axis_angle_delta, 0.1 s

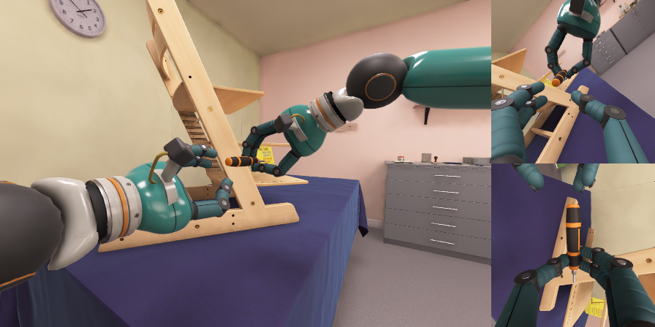R 592 -117 253, 65 57 -50, 38 33 87, 11, tips 0 -13 145, 12 16 147, -12 14 147. L 515 -45 224, 69 -72 3, -50 -50 -71, 37, tips 0 5 144, 12 -50 147, -12 -48 147. Base. Head -11 4. Camera 191 -18 278, 98 -20 -8, -20 -98 0

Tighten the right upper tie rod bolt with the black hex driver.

right position: 0.0 0.0 0.0; gripper: 0.0; thumb: 0.0 3.3 -2.0; index: 0.0 -2.8 -1.4; middle: 0.0 -2.6 -1.3
left position: 1.5 -1.5 0.4; rotation: 0.43 0.60 -0.67 1.3; gripper: 3.8; thumb: 0.0 0.0 0.0; index: 0.0 -0.1 0.0; middle: 0.0 0.0 0.0
base: 0.0 0.0 0.0
